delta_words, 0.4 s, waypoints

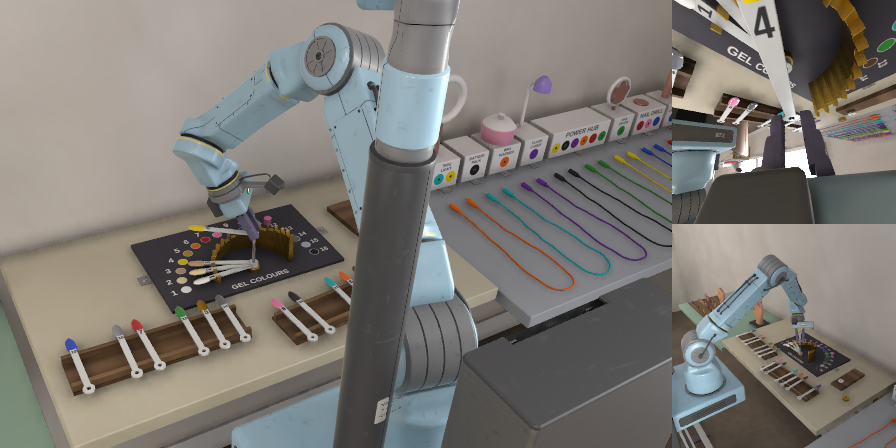R -88 776 1110, 47 88 -2, 4 0 100, 17. Base. Camera 1679, 5 56 83, 100 -8 0

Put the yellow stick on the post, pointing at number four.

R down 18 close 17 B500500500
